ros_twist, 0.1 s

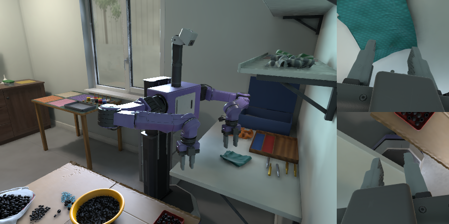R 380 -306 111, 0 0 -100, -54 -84 0, 33. L 422 54 94, 9 0 -100, -54 -84 -4, 50. Base. Camera 842 -967 651, -62 71 -33, 75 67 2

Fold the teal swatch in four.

right_twist: {linear: {x: 0.000, y: 0.000, z: 0.000}, angular: {x: 0.00, y: 0.00, z: 0.00}}
right_gripper: {position: 0.033}
left_twist: {linear: {x: 0.029, y: -0.042, z: -0.052}, angular: {x: 0.03, y: -0.08, z: 0.61}}
left_gripper: {position: 0.050}
cmd_vel: {linear: {x: 0.000, y: 0.000}, angular: {z: 0.00}}
